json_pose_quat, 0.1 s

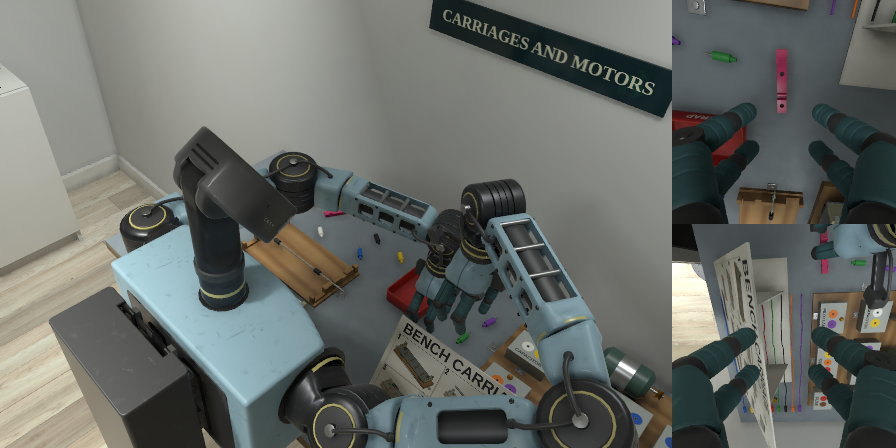R 366 -212 330, -1 0 -100, 100 -2 -1, 44, tips 18 -30 131, 19 30 131, -19 30 131, -19 -30 131. L 465 -100 141, 0 0 -100, -99 -12 0, 44, tips 18 30 131, 19 -30 131, -19 -30 131, -19 30 131. Base. Camera -215 -479 1039, 54 52 -66, 71 -70 3
{"right": {"position": [0.366, -0.212, 0.330], "rotation": [0.002, -0.714, -0.700, 0.001], "gripper": 0.044, "thumb": [0.018, -0.030, 0.131], "index": [0.019, 0.030, 0.131], "middle": [-0.019, 0.030, 0.131], "ring": [-0.019, -0.030, 0.131]}, "left": {"position": [0.465, -0.100, 0.141], "rotation": [0.000, -0.749, 0.663, 0.003], "gripper": 0.044, "thumb": [0.018, 0.030, 0.131], "index": [0.019, -0.030, 0.131], "middle": [-0.019, -0.030, 0.131], "ring": [-0.019, 0.030, 0.131]}, "base": [0.000, 0.000, 0.000]}

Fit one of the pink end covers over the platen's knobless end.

{"right": {"position": [0.364, -0.211, 0.331], "rotation": [0.000, -0.714, -0.700, 0.002], "ring": [-0.019, -0.031, 0.131]}, "left": {"position": [0.464, -0.099, 0.142], "rotation": [0.000, -0.749, 0.663, 0.001], "index": [0.019, -0.031, 0.131], "ring": [-0.019, 0.030, 0.130]}, "base": [0.011, -0.013, -0.001]}
